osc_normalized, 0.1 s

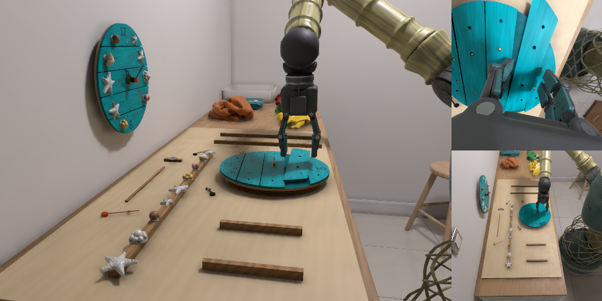R 548 -107 81, -5 -1 -100, -95 31 4, 58. Base. Camera 775 709 317, -6 -96 -28, -100 6 -1

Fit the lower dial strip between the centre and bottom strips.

[0.000, -0.001, -0.013, 0.002, -0.007, 0.000, -0.04, 0.000, 0.000, 0.000]
